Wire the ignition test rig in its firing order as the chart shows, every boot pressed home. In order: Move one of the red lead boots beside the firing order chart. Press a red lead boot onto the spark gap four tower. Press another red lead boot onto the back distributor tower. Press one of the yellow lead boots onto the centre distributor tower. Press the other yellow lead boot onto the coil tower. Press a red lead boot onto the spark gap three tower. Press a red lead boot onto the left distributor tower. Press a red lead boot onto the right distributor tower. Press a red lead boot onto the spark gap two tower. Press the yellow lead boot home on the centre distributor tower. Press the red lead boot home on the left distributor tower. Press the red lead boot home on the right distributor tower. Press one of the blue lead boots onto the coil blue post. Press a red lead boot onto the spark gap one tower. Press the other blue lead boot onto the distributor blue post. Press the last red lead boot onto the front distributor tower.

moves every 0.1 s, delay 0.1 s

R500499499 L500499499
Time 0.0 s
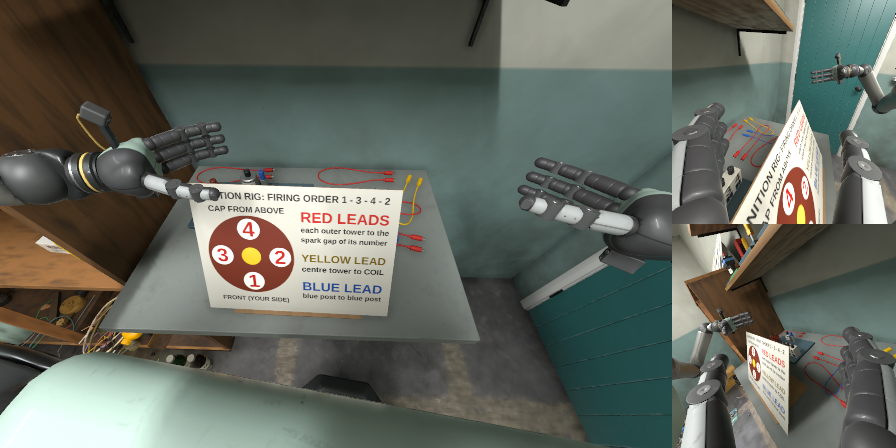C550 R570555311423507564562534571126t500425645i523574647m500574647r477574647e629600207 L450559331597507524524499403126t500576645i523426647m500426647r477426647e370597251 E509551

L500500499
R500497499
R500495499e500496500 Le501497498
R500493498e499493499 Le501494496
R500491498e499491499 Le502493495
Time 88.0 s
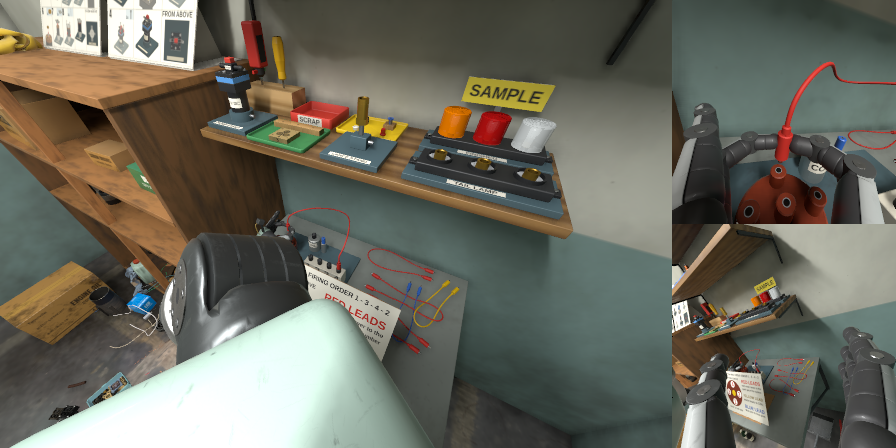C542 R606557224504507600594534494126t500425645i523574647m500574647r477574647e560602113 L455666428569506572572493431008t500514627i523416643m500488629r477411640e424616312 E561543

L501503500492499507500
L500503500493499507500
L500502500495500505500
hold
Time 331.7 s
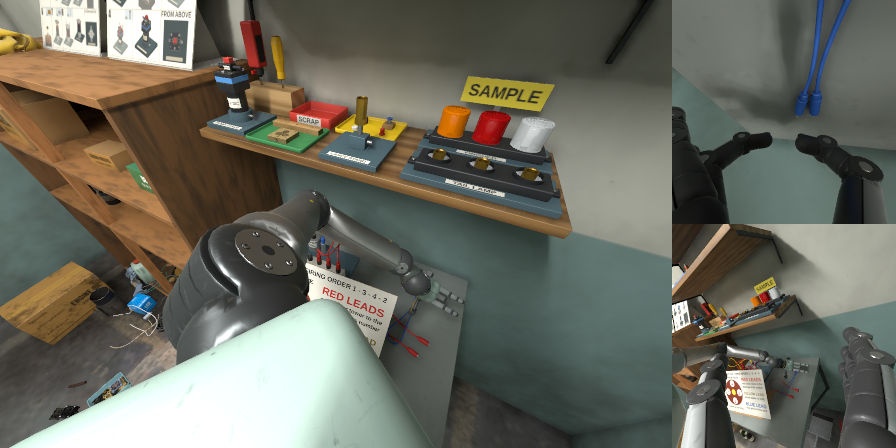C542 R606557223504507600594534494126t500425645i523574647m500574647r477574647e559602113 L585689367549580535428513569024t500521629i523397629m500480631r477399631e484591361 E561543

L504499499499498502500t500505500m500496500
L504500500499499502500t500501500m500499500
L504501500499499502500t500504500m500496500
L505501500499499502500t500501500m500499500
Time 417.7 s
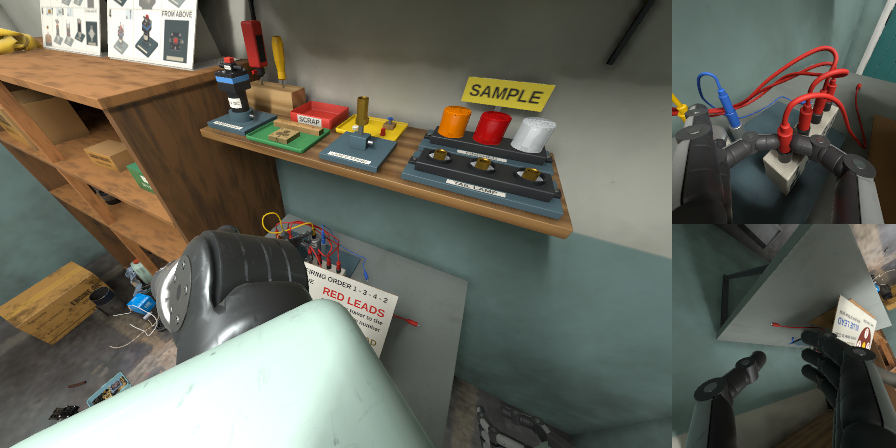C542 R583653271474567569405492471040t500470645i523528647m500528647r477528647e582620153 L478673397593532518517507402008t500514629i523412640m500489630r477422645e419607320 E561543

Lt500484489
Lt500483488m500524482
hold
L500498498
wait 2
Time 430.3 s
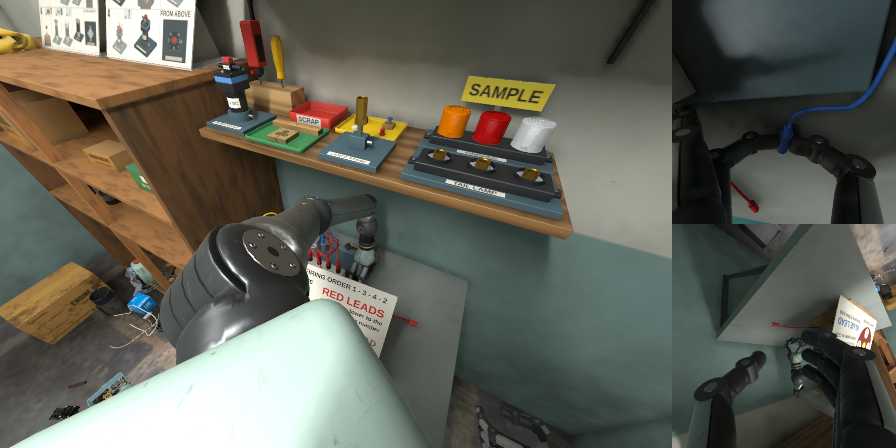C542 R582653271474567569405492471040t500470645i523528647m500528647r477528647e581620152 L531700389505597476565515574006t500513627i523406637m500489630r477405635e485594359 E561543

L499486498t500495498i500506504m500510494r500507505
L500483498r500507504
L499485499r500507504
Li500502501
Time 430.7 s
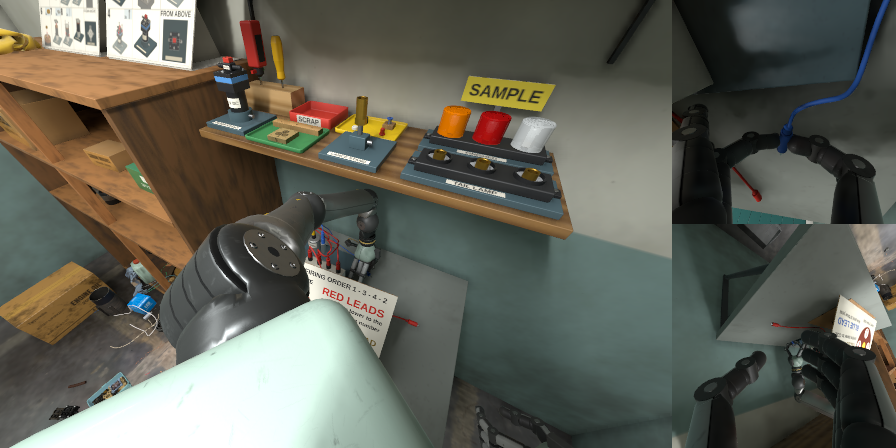C542 R582653271474567569405492471040t500470645i523528647m500528647r477528647e581620152 L531694389505597476565515574006t500513627i523412641m500489630r477414641e481592361 E561543

Lr500506503
L500499498
Li500503501r500504502
L501498498500499499500r500504502
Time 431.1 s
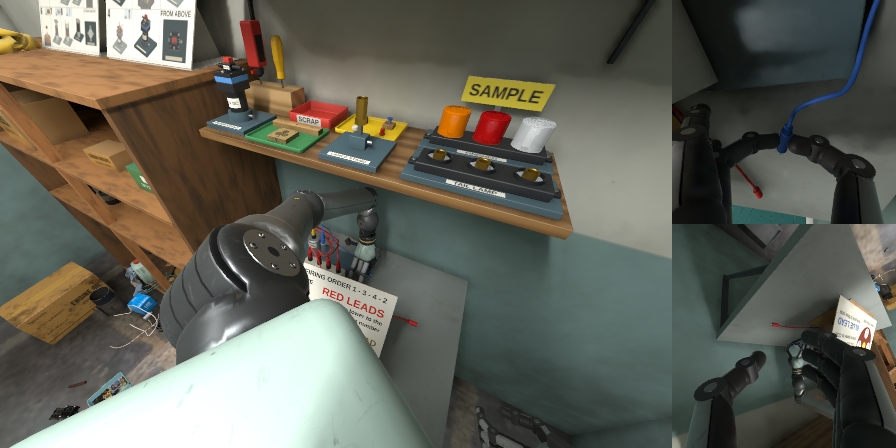C542 R582653271474567569405492471040t500470645i523528647m500528647r477528647e581620152 L531694389505597476565515574006t500513627i523414642m500489630r477419644e481592361 E561543

L504496497501496498500i500503502
L508494496502492497500i500505502
L511493495502489495500
L514491495501487494500i500502501
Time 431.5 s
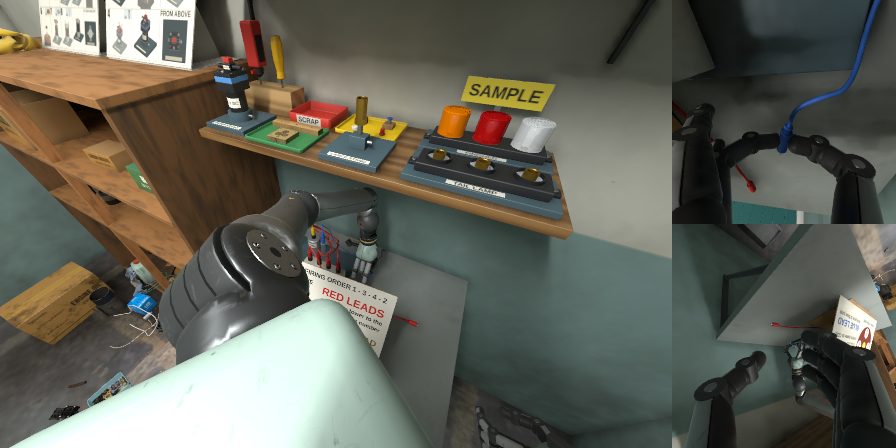C542 R582653271474567569405492471040t500470645i523528647m500528647r477528647e581620152 L534692388512597479557511581006t500513627i523420644m500489630r477422645e475592361 E561543

L517489495500484494500i500502501
L518488495500482494500
L517488495499482495500
L516488496498482496500m500512492
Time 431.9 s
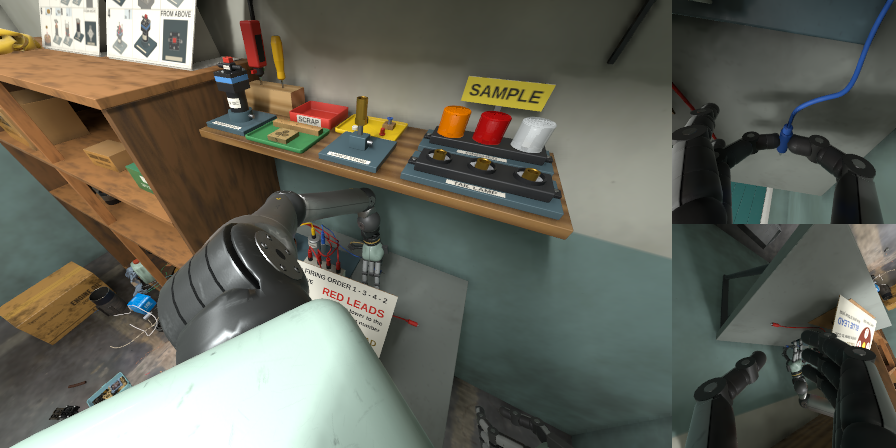C542 R582653271474567569405492471040t500470645i523528647m500528647r477528647e581620152 L542687387524595483536507593006t500513627i523422645m500489630r477422645e468592360 E561543

L516487496497482496500t500493497m500513492
L514488496496482497500t500493496m500514490
L513488496495482497500t500491495m500517489
L511488496495483497500t500490495m500518488
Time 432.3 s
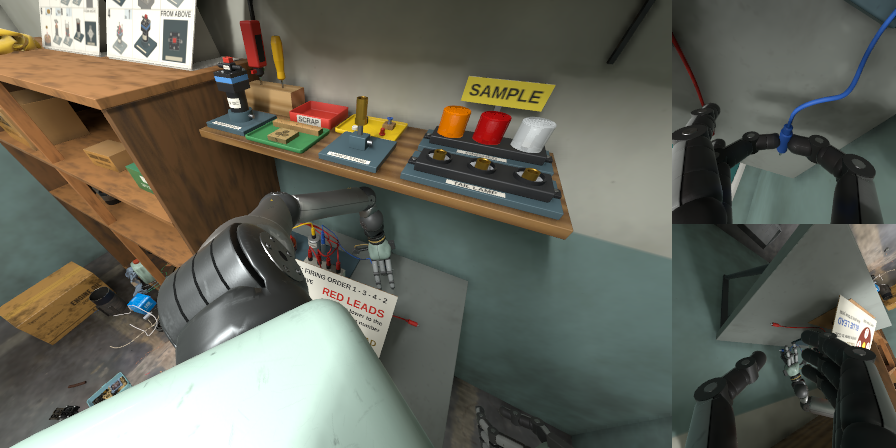C542 R582653271474567569405492471040t500470645i523528647m500528647r477528647e581620152 L549683386533593485510512599006t500513627i523422645m500489630r477422645e465593360 E561543

L510488497494483498500t500489494m500520486
L509488498493483498500t500487492m500522483
L508488497493483497500t500490494i500502500m500519487r500502500
L506488497493483497500t500494497i500503501m500514491r500503501
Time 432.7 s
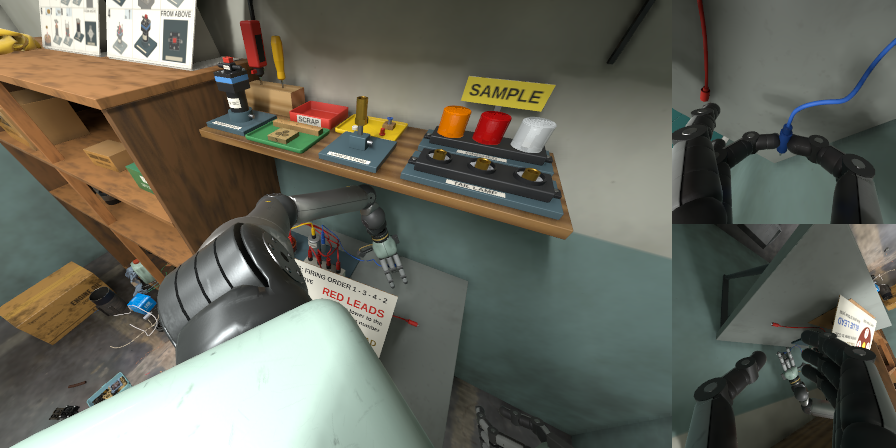C542 R582653271474567569405492471040t500470645i523528647m500528647r477528647e581620152 L553678386540591486485522597006t500512627i523422645m500489630r477422645e463593359 E561543

L506487498492483498500t500495497m500512492
L504487498492484498500t500493496i500500501m500515490r500499500
L504487498492484497500t500495498m500511493r500499500
L502488498492484497500i500499500
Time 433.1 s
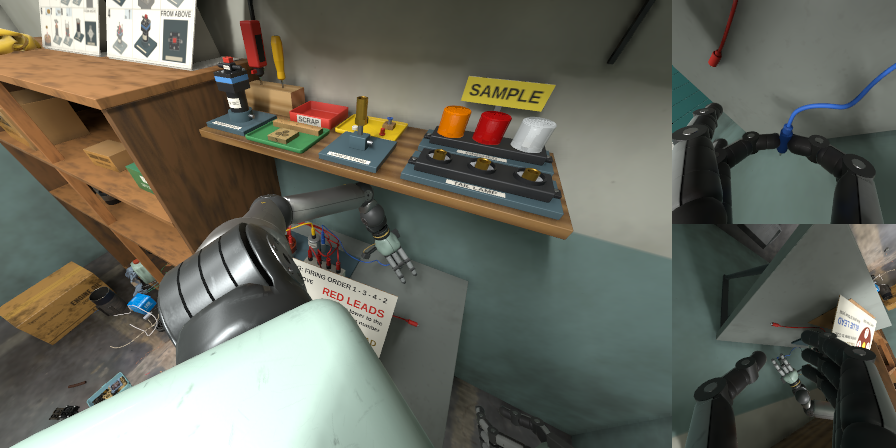C542 R582653271474567569405492471040t500470645i523528647m500528647r477528647e581620152 L556673385547587486463534587006t500513627i523423646m500489630r477423646e460593358 E561543

L501487499491484497500i500499499
L500487499491484496500i500498499
L499487498491484496500
L498488498491484496500
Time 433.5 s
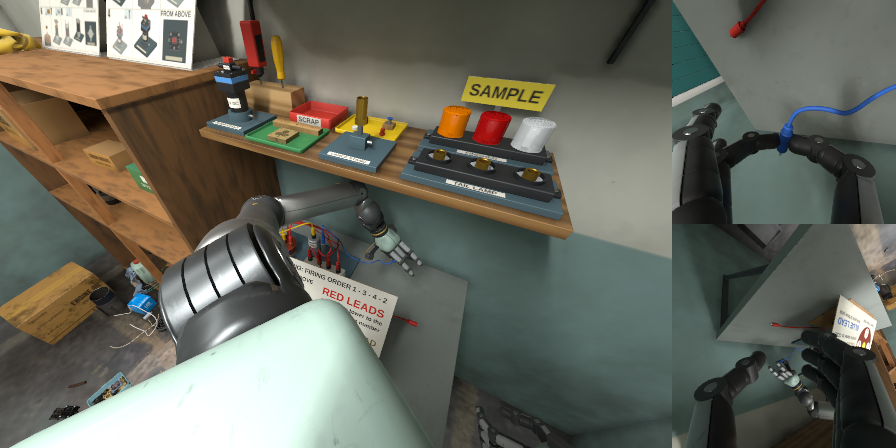C542 R582653271474567569405492471040t500470645i523528647m500528647r477528647e581620152 L556668385554583487446547570006t500513627i523422645m500489630r477423646e455593357 E561543

L498487499491484495500
L496486499491484495500
L494486499491485495500
L494486499491485494500
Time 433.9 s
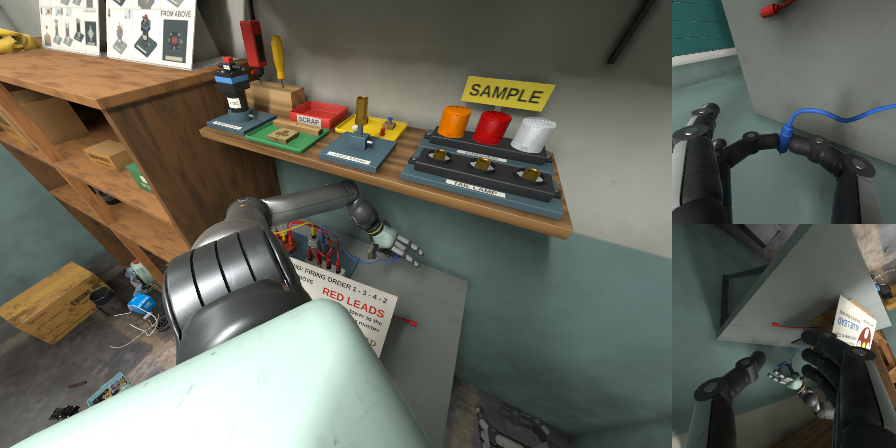C542 R582653271474567569405492471040t500470645i523528647m500528647r477528647e581620152 L555662386563577489436559549006t500513627i523421645m500489630r477423646e447593355 E561543

L493485499491485493500
L491485499491485493500
L489485498492485493500
L488484498492485493500
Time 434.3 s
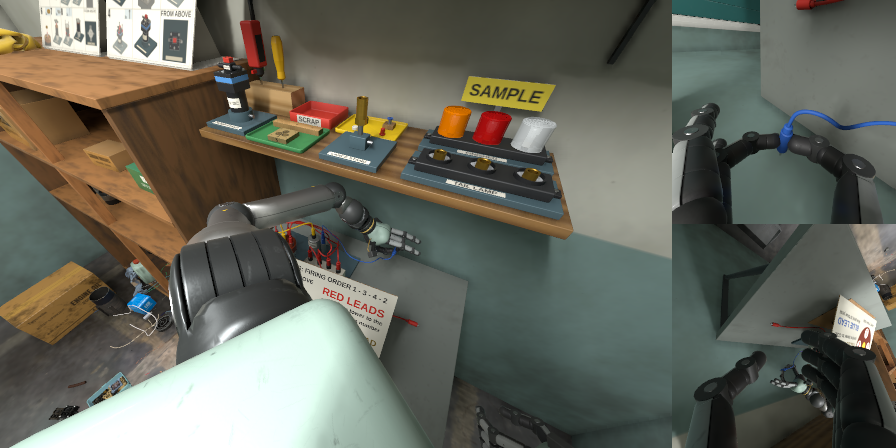C542 R582653271474567569405492471040t500470645i523528647m500528647r477528647e581620152 L552656386572569495434571525006t500513627i523421645m500489630r477423646e437594349 E561543

L486483499492485493500
L483482500492485492500
L480481500492485492500
L477480499493484492500t500493496m500513491r500499499
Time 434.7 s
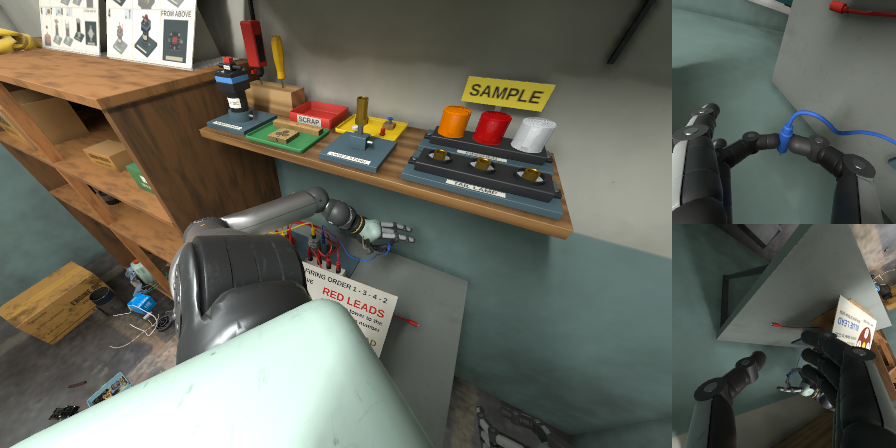C542 R583653271474567569405492471040t500470645i523528647m500528647r477528647e582620152 L545648386579561504439580501006t500513627i523421645m500489630r477423646e427598339 E561543

L474479499493485492500t500492495m500516489
L469478500493485492500t500490494m500518487
L465477500492485493500t500489493m500520485
L460477500492485494500t500487492m500522483
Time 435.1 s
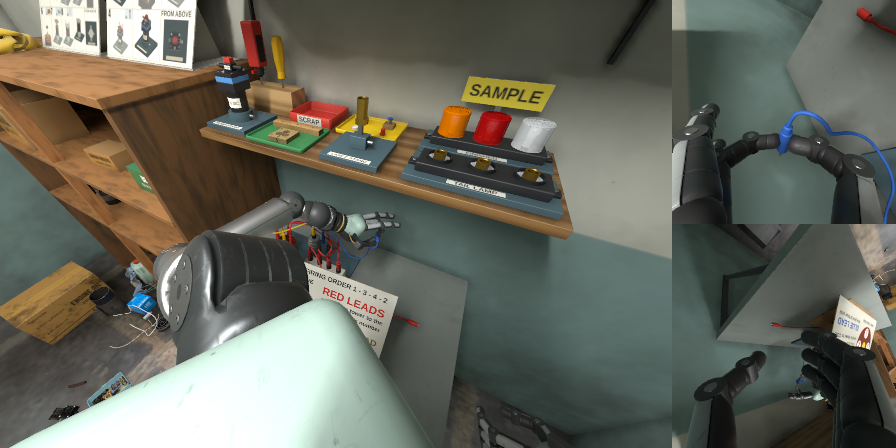C542 R583653271474567569405492471040t500470645i523528647m500528647r477528647e582620152 L532639387583553517451585479006t500513627i523421645m500489630r477422645e417603323 E561543

L456477500491485494500m500523482
L454478500490486495500t500485492m500525482
L453479499490487496500m500525481
L452482500489488496500
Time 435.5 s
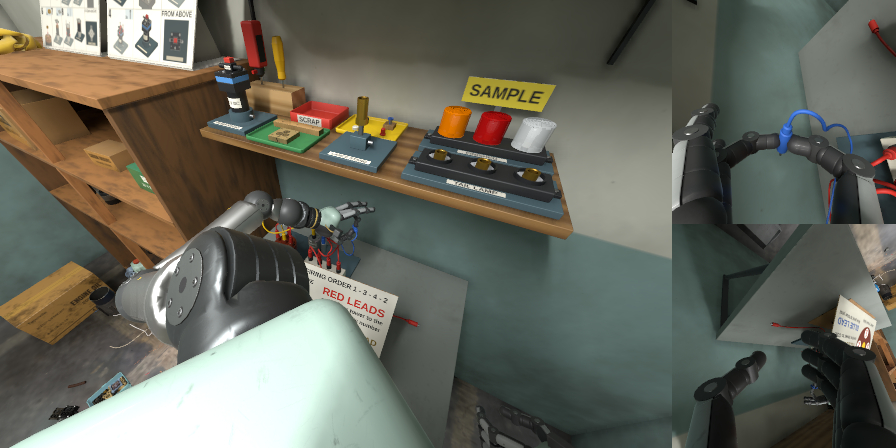C542 R583653271474567569405492471040t500470645i523528647m500528647r477528647e582620153 L512630388582550528464583457005t500512627i523421645m500489631r477422645e409602308 E561543

L452484500488489495500
L454487500488489495500e494500478
L458490499488490496500e498504482
L465492499489492496500
